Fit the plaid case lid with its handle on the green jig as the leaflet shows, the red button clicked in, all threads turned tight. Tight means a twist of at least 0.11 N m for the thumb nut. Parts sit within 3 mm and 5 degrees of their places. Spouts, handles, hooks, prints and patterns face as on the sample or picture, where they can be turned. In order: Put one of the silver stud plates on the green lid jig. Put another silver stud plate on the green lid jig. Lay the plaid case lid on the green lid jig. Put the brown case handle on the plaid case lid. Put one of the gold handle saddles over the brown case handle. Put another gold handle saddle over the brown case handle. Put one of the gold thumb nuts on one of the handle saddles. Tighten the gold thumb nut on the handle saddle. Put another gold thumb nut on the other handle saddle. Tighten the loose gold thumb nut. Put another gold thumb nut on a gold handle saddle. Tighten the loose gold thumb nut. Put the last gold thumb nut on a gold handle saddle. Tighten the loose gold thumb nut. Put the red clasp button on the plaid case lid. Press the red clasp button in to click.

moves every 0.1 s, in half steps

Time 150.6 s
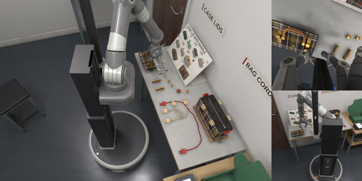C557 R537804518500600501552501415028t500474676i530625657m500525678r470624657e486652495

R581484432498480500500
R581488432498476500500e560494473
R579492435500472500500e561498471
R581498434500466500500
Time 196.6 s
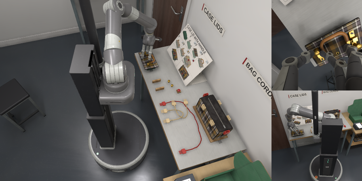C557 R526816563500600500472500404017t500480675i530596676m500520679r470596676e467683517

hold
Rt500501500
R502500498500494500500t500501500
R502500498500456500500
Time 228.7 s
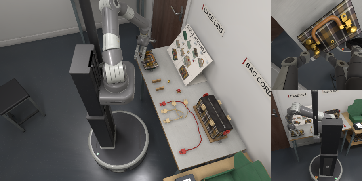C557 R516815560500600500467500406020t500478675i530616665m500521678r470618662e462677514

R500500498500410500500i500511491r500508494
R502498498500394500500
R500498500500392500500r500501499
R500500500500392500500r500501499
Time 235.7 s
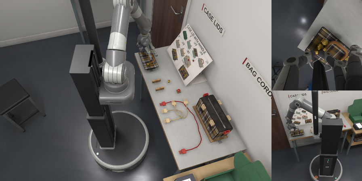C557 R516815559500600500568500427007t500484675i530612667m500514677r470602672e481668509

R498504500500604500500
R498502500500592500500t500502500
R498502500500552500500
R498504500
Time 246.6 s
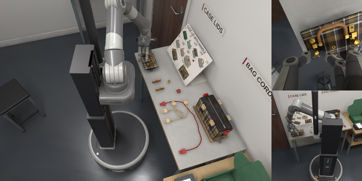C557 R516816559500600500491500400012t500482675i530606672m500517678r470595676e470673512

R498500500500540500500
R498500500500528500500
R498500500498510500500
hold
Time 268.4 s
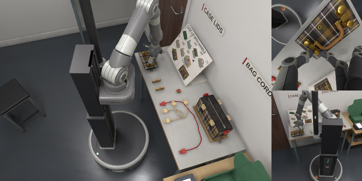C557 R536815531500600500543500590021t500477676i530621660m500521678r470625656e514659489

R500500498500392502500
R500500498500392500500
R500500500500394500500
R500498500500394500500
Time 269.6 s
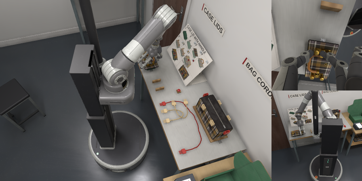C557 R536816531500600500410500457021t500477676i530621660m500521678r470625656e537666473

R500500500500474500500
hold
hold
Rt500502500i500504497m500497500
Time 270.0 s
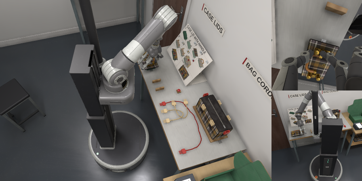C557 R536815531500600500412500452021t500477676i530621660m500521678r470625656e537666472

Rt500505500m500495500
Rm500495500
Rt500505500m500498500
Rt500501500m500497499r500499501
Rt500503498i500497503m500493497r500496503
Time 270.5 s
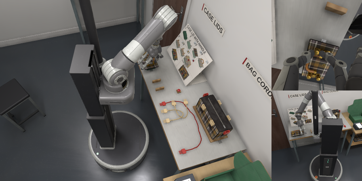C557 R536815531500600500412500452014t500480676i530625657m500518679r470625657e537666472

Rt500505498i500493506m500490496r500493506
Rt500505498i500493506r500493506
R500500500500502500500t500505498i500492506r500492506
R500500500500536500500i500492506r500492506
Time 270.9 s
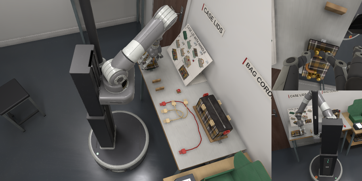C557 R536815531500600500410500456013t500481676i530616664m500517678r470615664e537666472

R500500500500578500500i500492506m500491497r500492506
R500500500500600500500t500505498i500492505r500492505e468486525
R500500498500606500500i500492505r500492505
R500500498500608500500i500493504r500492505
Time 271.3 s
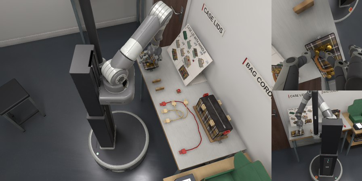C557 R536815531500600500405500531013t500481675i530606671m500517678r470606671e531663477

R500500498500608500500i500492504r500492505
R500500498500608500500
R500500500500608500500i500494503
R500500500500608500500i500494503
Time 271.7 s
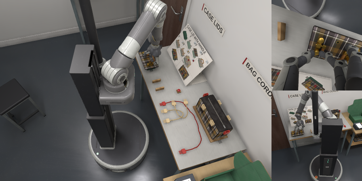C557 R536816531500600500460500592013t500481675i530598675m500517678r470599675e524661482

R500500498500608500500
R500500498500606500500
R500500500500606500500
R500500500500608500500
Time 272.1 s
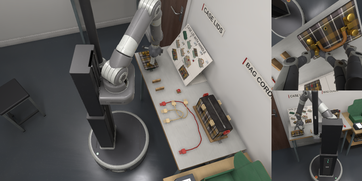C557 R536816531500600500531500595013t500481675i530595676m500517678r470599675e517660487

R498500500500608500500
R498500500500608500500
R498500500500606500500
R500500500500606500500
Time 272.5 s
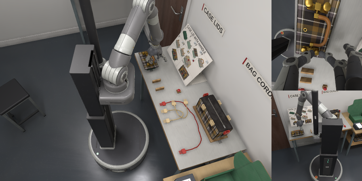C557 R536816531500600500595500531013t500481675i530595676m500517678r470599675e510659492

R500500500500606500500
R498500500500608500500
R498500500500608498500
R500500500500606498500
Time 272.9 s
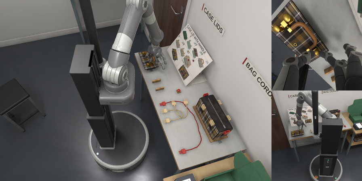C557 R536816530500600500586500450012t500481675i530595677m500517678r470599675e501660497

R500500500500606500500
R500500500500608500500
R500500500500608500500
R498500500500606498500
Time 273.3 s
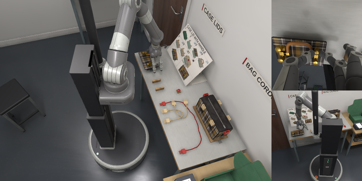C557 R536816530500600500520500402012t500481675i530595677m500517678r470599675e492662502

R500500500500606498500
R500500500500608500500
R500500500500606500500
R500500500500574500500
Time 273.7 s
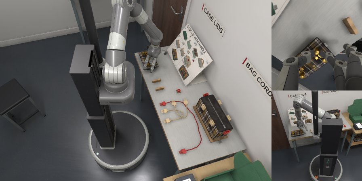C557 R536816530500600500444500417012t500482675i530595677m500517678r470599675e481667508

R500500500500530500500
R500500500
Rt500503499i500503498m500492497r500502498
Ri500505498m500493497r500503498
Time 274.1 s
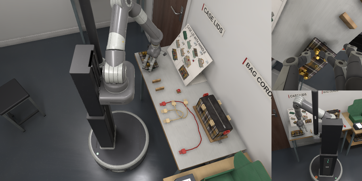C557 R536815530500600500439500421012t500482675i530596676m500517678r470599674e480668509

Rt500501500i500502499m500497499r500501499
R500498500t500499500i500498501m500501500r500499501
Rt500498500m500502500
Rt500497500m500503500
hold
Ri500505498r500504498
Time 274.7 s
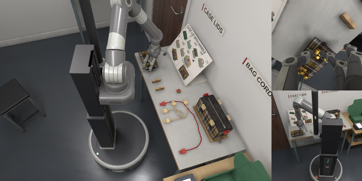C557 R536815531500600500439500421018t500479675i530596676m500520678r470599675e480668509

Rt500499500i500516491m500501500r500514491
Rt500499500i500517490r500515491
Rt500499500i500516489r500514490
R500498500500498500500i500514489r500512490
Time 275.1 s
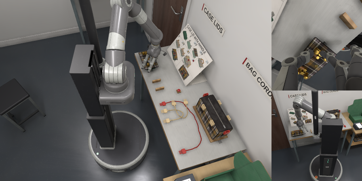C557 R536815531500600500439500421020t500478675i530613666m500521678r470614666e480668509

R500498500500466500500i500511491r500510492
R500498500500422500500t500499500i500507494
R502500498500398500500i500504497r500503497
R500500498500394500500
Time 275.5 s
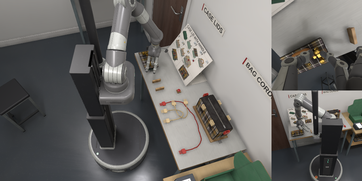C557 R536815530500600500485500401021t500477675i530624657m500521678r470624658e486664505

R500498500500394500500r500501499
R500498500500392500500r500505496
R500500500500392500500r500505496
R500500500500394500500r500502498
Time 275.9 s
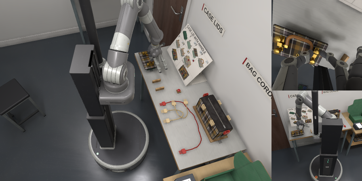C557 R536815531500600500564500423021t500477676i530625657m500521678r470625657e495661500

R500500500500394502500
R500500498500394502500r500501499
R500498498500392500500r500503497
R500498500500392500500
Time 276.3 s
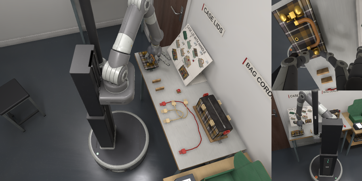C557 R536815530500600500600500496021t500477676i530625657m500521678r470623659e504659495

R500500500500394500500
R500500498500394502500
R500500498500394502500
R500500500500394500500
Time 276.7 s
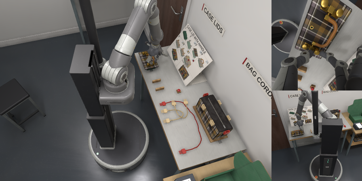C557 R536815531500600500570500571021t500477676i530625657m500521678r470623659e513659489

R500500500500394500500
R500500500500394500500
R500500498500394500500
R500500498500392500500
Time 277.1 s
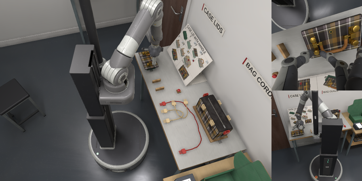C557 R536815531500600500494500600021t500477676i530625657m500521678r470622659e520660484

R500500500500392500500
R500500500498394500500
R500500500498394500500
R500500500500394500500
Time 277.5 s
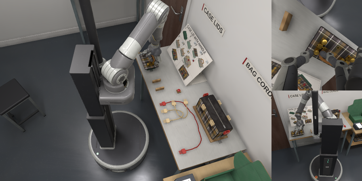C557 R535815531500600499422501562021t500477676i530625657m500521678r470622659e528662479

R500500500500394500500
R500500498500392500500
R500500500500394502500e526512480
R500500500500396502500
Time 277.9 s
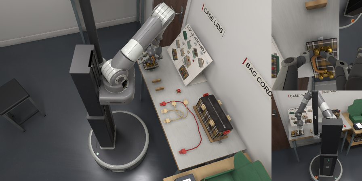C557 R536815531500600500401500484021t500477676i530625657m500521678r470622659e534665474

R500502500500398500500
R500504498500398500500
R500502500500422500500
R500502500500464500500
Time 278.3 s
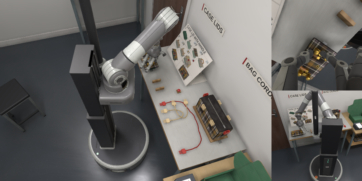C557 R536815531500600500437500423021t500477676i530625657m500521678r470622659e539668471

hold
hold
R500498500
hold
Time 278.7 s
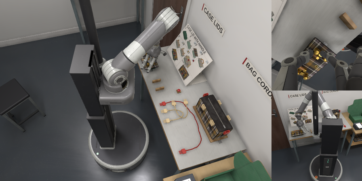C557 R536816531500600500439500420021t500477676i530625657m500521678r470622659e539668471

Rt500503500m500496500r500502498
Rt500504500m500495500
Rt500504500m500495500
Rt500504501m500498500
Rt500501500m500498499
Rt500502499i500497502m500493498r500502498
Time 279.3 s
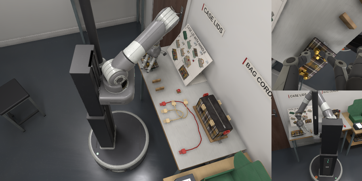C557 R536815531500600500439500421014t500480676i530625657m500518679r470621660e539668471

Rt500504498i500493506m500489496r500497502
Ri500492506m500490496r500493505
R502500500500506500500t500506498i500492506m500490496r500492506
R502500500500544500500i500492506r500496503
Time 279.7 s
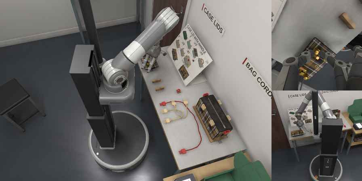C557 R536816530500600500438500422012t500480676i530616663m500516678r470610669e539668471

R500500500500582500500i500492505m500491497r500499501
R500500500500600500500i500492505
R500500500500604500500i500492505r500500499
R500500500500606500500i500492505
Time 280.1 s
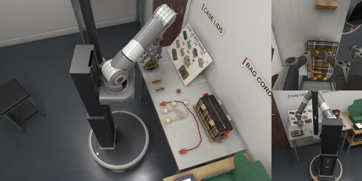C557 R536815531500600500404500472012t500481676i530608669m500516678r470609670e535665474

R500500498500606500500i500492504r500499501
R500500498500606500500i500492504r500493504
R500500498500606500500i500493504r500493504
R500500498498606500500r500497502
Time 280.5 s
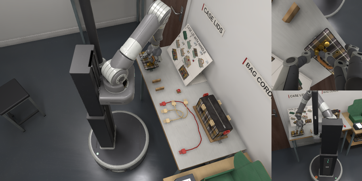C557 R536816531500600500420500560012t500481676i530597675m500516678r470602673e528662479

R500500498498606500500r500497501
R500500498500606500500
R498500498500604500500r500499500
R498500498500604500500r500497501
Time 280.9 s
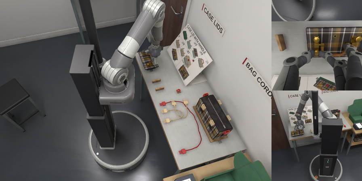C557 R536815531500600500489500599012t500481676i530595677m500516678r470600674e522660484

R498500498500606500500r500496502
R498500498500606500500
R498500498500604500500
R498500500500604500500t500504499i500502499m500491497r500501499
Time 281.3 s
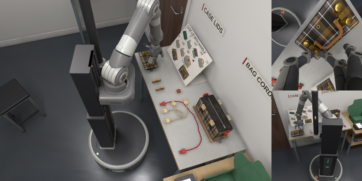C557 R536815531500600500565500576012t500481676i530595677m500516678r470596676e514659489

R498500500500606500500i500505497r500503498
R498500500500606500500i500506497r500505497
R500500500500604500500
R500500500500604500500i500504498r500504498
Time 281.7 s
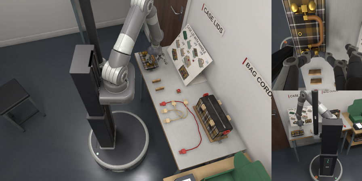C557 R536815531500600500600500504012t500481676i530600674m500516678r470600674e506659494

R498500500500604500500
R498500500500604500500
R498500500500606500500
R498500500500606500500
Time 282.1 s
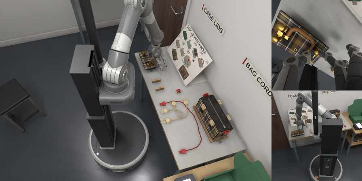C557 R536815530500600500571500429012t500481676i530602673m500516679r470602672e498661499

R500500500500604500500
R500500500500604500500
R500500502500600500500
R498500502498564500500
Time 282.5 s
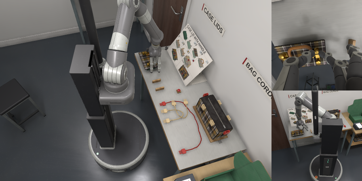C557 R536815530500600501507501400011t500482676i530602673m500516678r470602672e488663504

R500502500
R500502500500502498500i500501499m500493497r500501499
R500502500m500494498
hold
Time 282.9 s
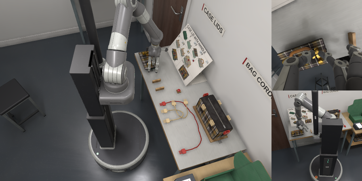C557 R536815531500600500487500401009t500482676i530603672m500515678r470603672e486664505

Rt500503498r500501500
Rt500502499m500496499
Rt500501500m500499500r500499500
R500500500t500499500m500501500
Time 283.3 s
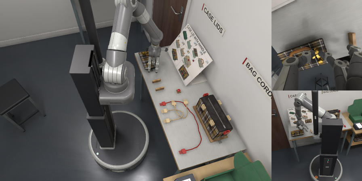C557 R536815531500600500488500401010t500482675i530603672m500515678r470603672e486664505

Rt500497500m500503500
Rt500496500m500504499
Rt500496500m500504500
Ri500502499r500503499
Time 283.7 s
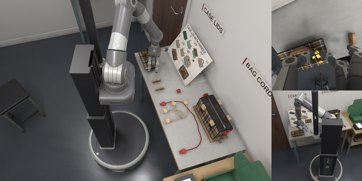C557 R536815531500600500488500401017t500479675i530603672m500519678r470602672e486664505

Ri500511493r500512493
Ri500514491m500501500r500515490
R500498500i500513491m500501500r500515490
R500498500500482500500i500510493r500511492
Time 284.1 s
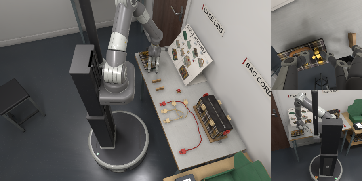C557 R536815531500600500488500401020t500478675i530616664m500520678r470617663e486664505

R500498500500440500500i500508494
R500498498500406500500i500505496r500503497
R500500498500394500500r500502498
R500500498500392502500i500501499
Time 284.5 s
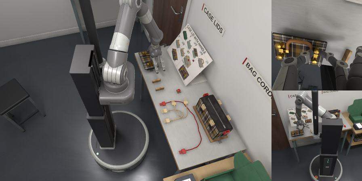C557 R536815531500600500539500408020t500478675i530624658m500521678r470623658e494661501

R500500500500392502500
R502500500500392500500
R500498500500394500500
R498498500500394500500
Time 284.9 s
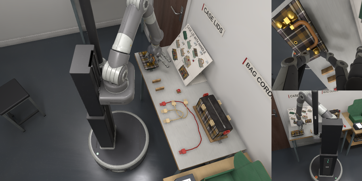C557 R536815531500600500598500478020t500477675i530624657m500521678r470624657e503659496

R500500498500394500500
R500500498500394500500
R500500500500394502500
R500500500500394502500
